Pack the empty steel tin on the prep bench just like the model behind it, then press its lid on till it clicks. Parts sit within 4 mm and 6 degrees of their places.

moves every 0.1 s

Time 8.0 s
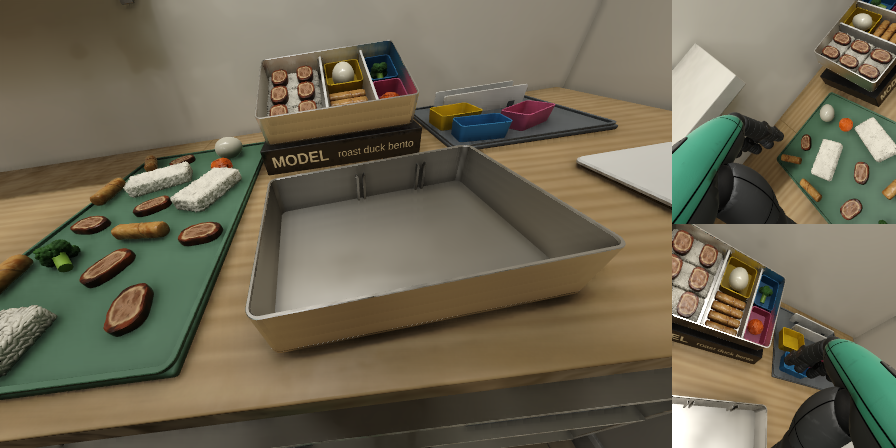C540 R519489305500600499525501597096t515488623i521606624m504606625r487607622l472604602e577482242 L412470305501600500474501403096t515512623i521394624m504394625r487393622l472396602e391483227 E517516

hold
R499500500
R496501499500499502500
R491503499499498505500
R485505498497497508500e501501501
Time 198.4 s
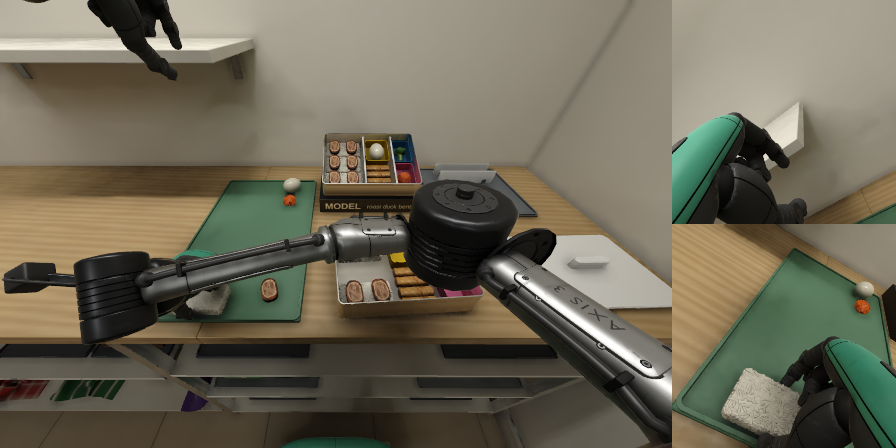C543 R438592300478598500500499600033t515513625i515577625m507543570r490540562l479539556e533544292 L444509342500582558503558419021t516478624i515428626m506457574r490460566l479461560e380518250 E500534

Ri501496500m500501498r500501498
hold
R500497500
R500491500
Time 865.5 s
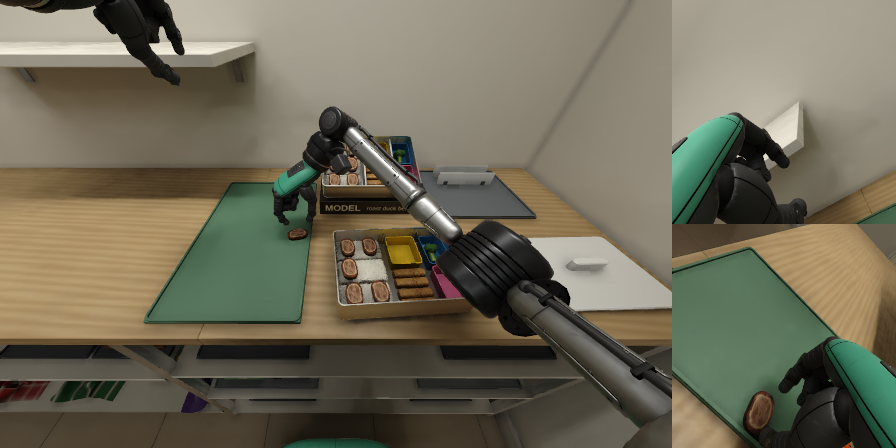C542 R477586346500600499402499479023t515518625i515570625m506543574r490540566l478539559e549559293 L444510342500582558503558419020t516478624i515428626m506457574r490460566l479461560e380519250 E500534

Rt500505500i500495500
Rt500505500i500495500
Rt500505500i500495500
Rt500506500i500495500
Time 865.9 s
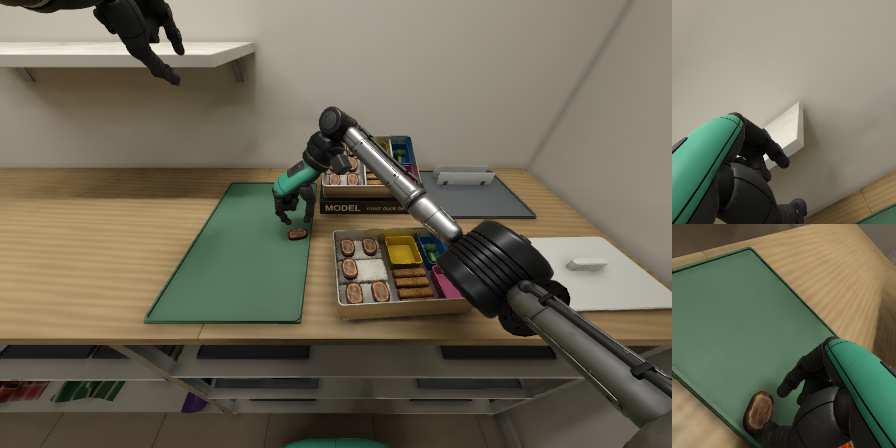C542 R477586346500600499402499479015t515524625i515565625m507543574r490540566l478539560e549559293 L444510342500582558503558419020t516478624i515428626m506457574r490460566l479461560e380519250 E500534

R500499500t500506500i500495500
R500495500t500506500i501495500
R500491500t500505500i501495500
R500487499t500506500i501495500
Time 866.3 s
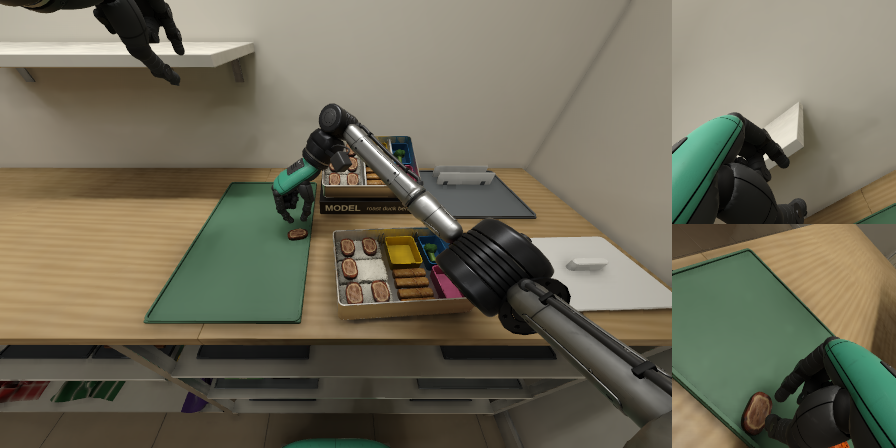C542 R477584346500600499402499479005t515531625i516559626m507543574r490540566l478539560e549558293 L444510342500582558503558419020t516478624i515428626m506457574r490460566l479461560e380519250 E500534

R500486499501500500500t500498500i499505500
R500490499504500501500t500491500i499513500
R500496499508499502500t500485500i499518500
R499499498510498502500t500482500i499519500
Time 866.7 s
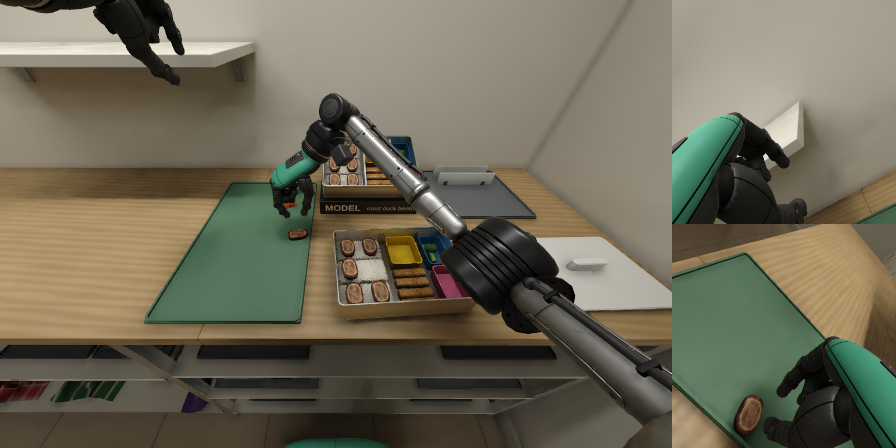C542 R477580346498600505402499479016t515525625i515568626m507543574r490540566l478539560e551559293 L444510342500582558503558419020t516478624i515428626m506457574r490460566l479461560e380519250 E500534

R499499497511498502500t500483500i500517500
R499499497510499502500
R499500498508499502500
hold
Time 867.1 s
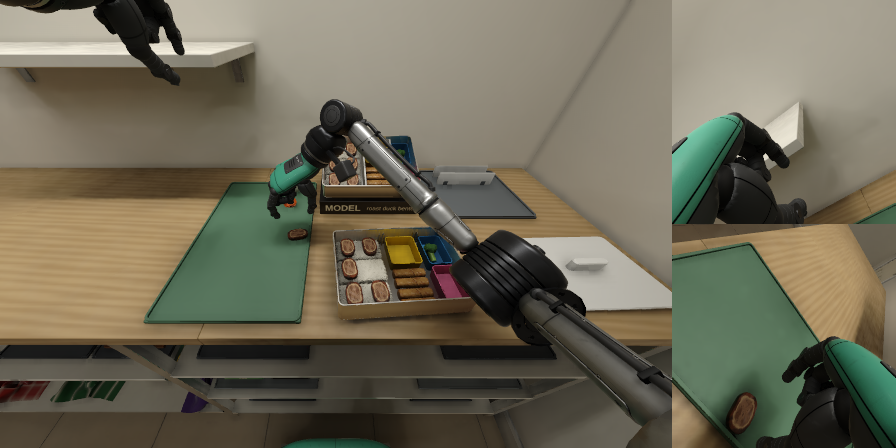C542 R476580346495598518403500477040t515509625i515585626m506543574r490540566l478539560e555563292 L444510342500582558503558419020t516478624i515428626m506457574r490460566l479461560e380519250 E500534

hold
hold
hold
R502506500500501501500
R504513500500502502500
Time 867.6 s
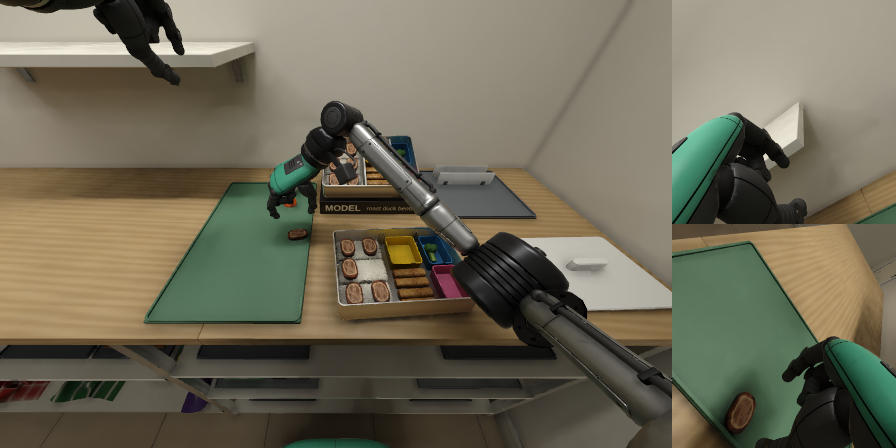C542 R476580346494598519403499477041t515508625i515585626m506543574r490540566l478539560e556564291 L444510342500582558503558419020t516478624i515428626m506457574r490460566l479461560e380519250 E500534

R504520500
R502523500
R500525499
R499525499
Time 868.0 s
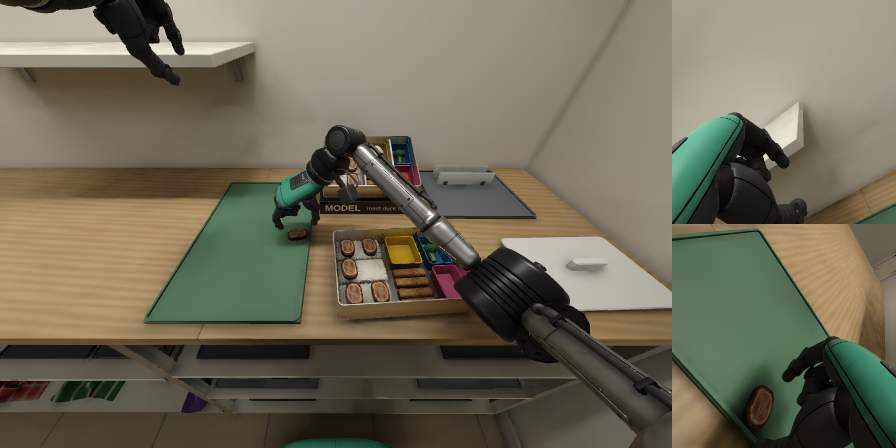C542 R477590346493598519402498478041t515508625i515585626m506543574r490540566l478539560e558569289 L444510342500582558503558419020t516478624i515428626m506457574r490460566l479461560e380519250 E500534

R500520500
R500514500
R500506500500500501500
hold
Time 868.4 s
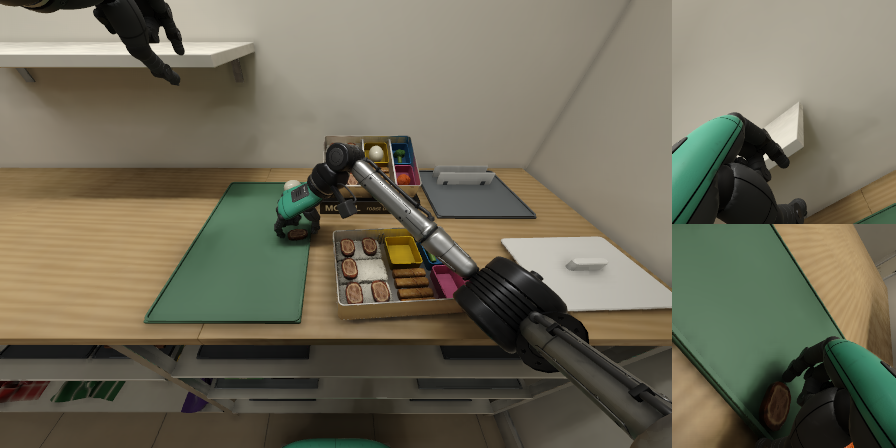C542 R477596346493598519402497478041t515508625i515585626m506543574r490540566l478539560e558572287 L444510342500582558503558419020t516478624i515428626m506457574r490460566l479461560e380519250 E500534

hold
R500501500
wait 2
Rt500501500i500498500
R500500500t500503500i500496500
hold
Ri500495500
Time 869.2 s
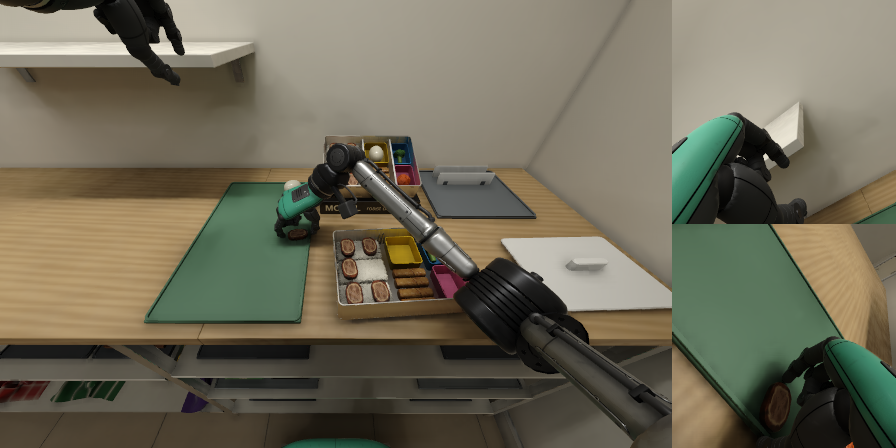C542 R477596346492598519402496478038t515510625i515584626m506543574r490540566l478539560e558572287 L444510342500582558503558419020t516478624i515428626m506457574r490460566l479461560e380519250 E500534

Rt500503500i500495500
hold
Rt500498500i500495500
hold
Ri501495500
Ri501495500
Rt500498500i501495500
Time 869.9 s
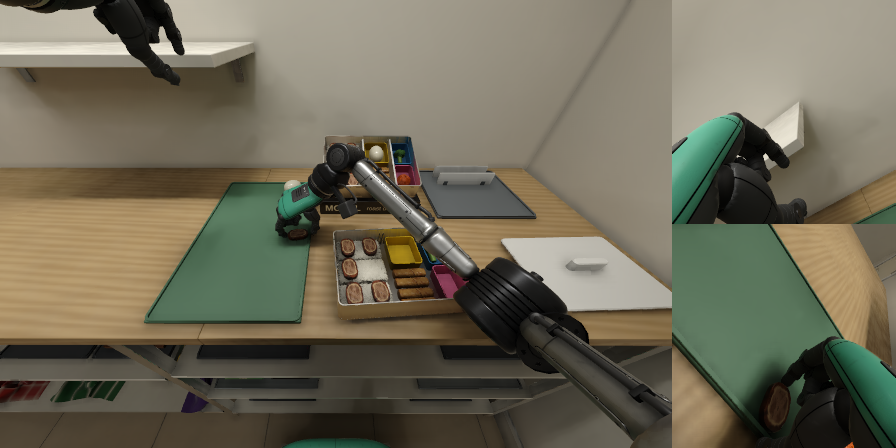C542 R477596346492598519402497478037t515509625i515579626m506543574r490540566l478539560e558572287 L444510342500582558503558419020t516478624i515428626m506457574r490460566l479461560e380519250 E500534

Ri500495500
Ri500494500
R501501500t500499500i500494500
Ri501498500
Rt500501499i501497499m500500499r500500499l501500499
Ri501496499m500500498r500500498
Rt500502500l500500498
Rm500500498
Rl500500499
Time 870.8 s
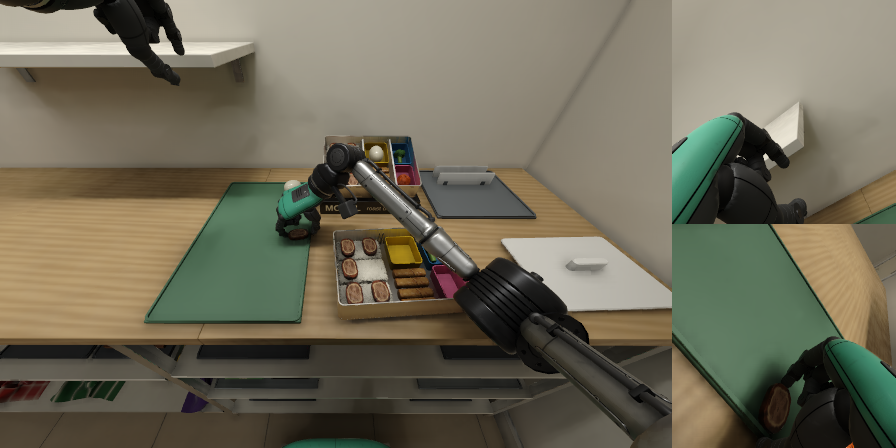C542 R477596346492598519402496478036t515509625i515577625m507543572r490540564l478539558e558572287 L444510342500582558503558419020t516478624i515428626m506457574r490460566l479461560e380519250 E500534

Rt500501500
Rr500501499
hold
Ri501495500
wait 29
R501495500500500499500
R501488500
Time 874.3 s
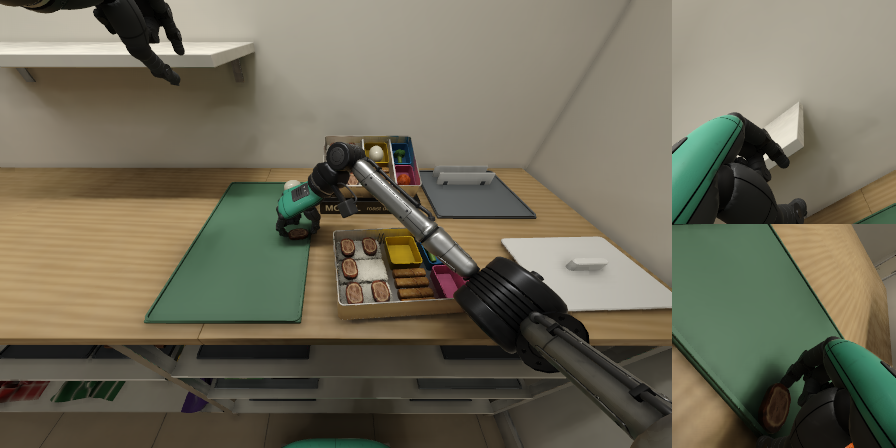C542 R477594346493598519402497478035t515510625i515577626m507543571r490541563l479539557e558571287 L444510342500582558503558419020t516478624i515428626m506457574r490460566l479461560e380519250 E500534

R500478500500500498500
R500472500
R499470500501500498500t500502500i500497500
R499473499501501499500i500498500
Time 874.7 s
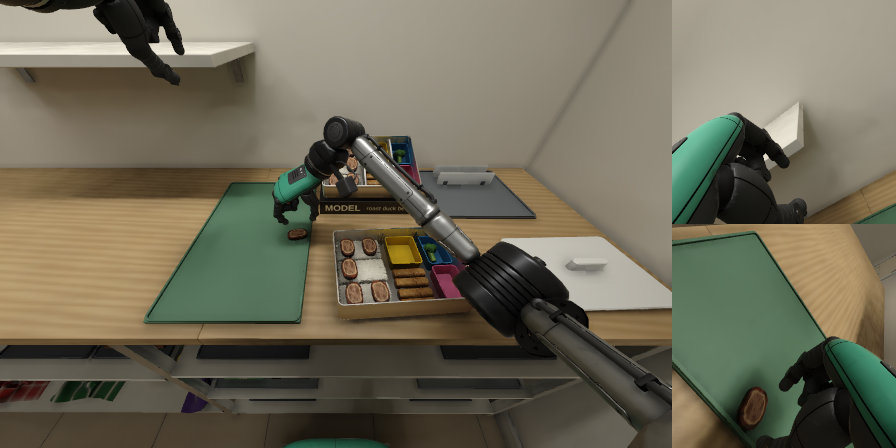C542 R477584346495598520402500478032t515511625i515572625m507543571r490541563l479539557e557567290 L444510342500582558503558419020t516478624i515428626m506457574r490460566l479461560e380519250 E500534

R501480498500505499500t500502500m500500503r500499503l500500502
R505485496500511500500t500506500i500495500
R512490492500517500500
R517492488500521500500t500506500i500495500e528507495
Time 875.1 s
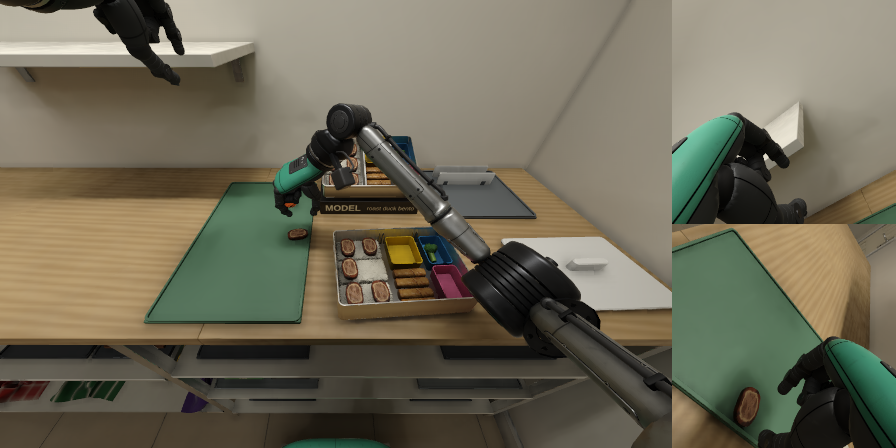C542 R480578344499598520400500496025t515516625i515568625m507543574r490540566l478539559e560566290 L444510342500582558503558419020t516478624i515428626m506457574r490460566l479461560e380519250 E500534

R522495484500524500500t500505500i500495500e532507493
R524497482500526500500t500505500i500495500
R525499482500528500500t500505500i500495500
R525500482500529500500t499505500i500495500
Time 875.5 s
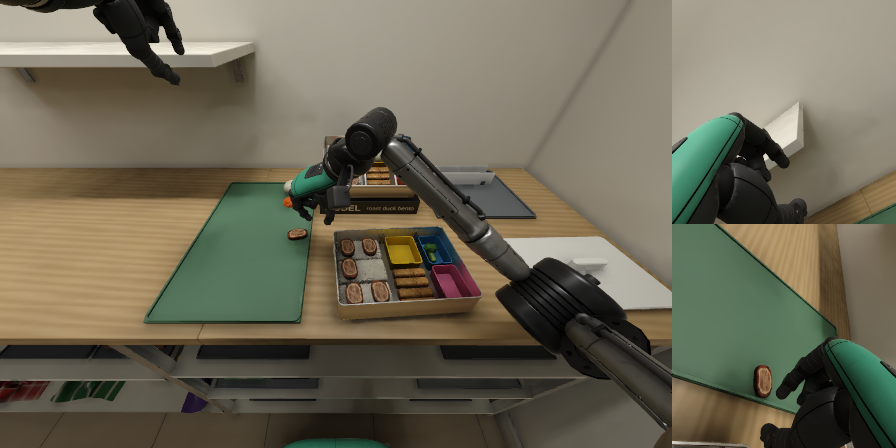C542 R491577337506598520406500533016t516522625i516562626m507543574r490540566l478539559e572570286 L444510342500582558503558419020t516478624i515428626m506457574r490460566l479461560e380519250 E500534

R525500482500529499500t499506500i500495500e522505490
R525499482500528499500t500506500i501495500e520501493
R525499482500528500500t500506500i501495500e516501493
R525500482499528500500t500506500i501495500
